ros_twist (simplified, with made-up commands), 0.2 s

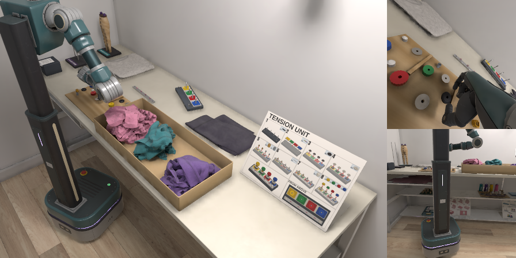R 263 -101 830, 0 0 -100, 96 -30 0, 23, tips 17 21 106, 17 73 107, 6 43 74, -10 40 66, -22 39 59. Base. Camera -912 -1323 1827, 70 39 -60, 48 -87 0

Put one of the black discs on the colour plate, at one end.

twist: {linear: {x: -0.001, y: 0.003, z: -0.008}, angular: {x: 0.00, y: 0.00, z: 0.00}}
gripper: {position: 0.023}
thumb: {thumb_x: 0.000, thumb_y: 0.000, thumb_z: 0.000}
index: {index_x: 0.000, index_y: 0.000, index_z: 0.000}
middle: {middle_x: 0.000, middle_y: 0.000, middle_z: 0.000}
ring: {ring_x: 0.000, ring_y: 0.000, ring_z: 0.000}
little: {little_x: 0.000, little_y: 0.000, little_z: 0.000}
cmd_vel: {linear: {x: 0.000, y: 0.000}, angular: {z: 0.00}}
